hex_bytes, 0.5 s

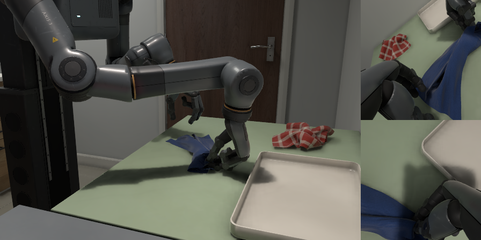R 81 313 779, -66 70 27, 70 70 -10, 0, tips 15 38 124, 24 49 125, 6 48 125, -14 43 56. L 7 260 1001, -10 99 3, -97 -11 22, 40, tips 17 -18 123, 26 -75 125, 6 -75 125, -13 -40 67. Base. Camera 333, 0 26 97, 100 0 0

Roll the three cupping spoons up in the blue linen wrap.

800800800800800800FFF80080080080080080080080080080080080086880B8D387B81F5E1A967F47E07FF7F6834802800831800800800800800800800
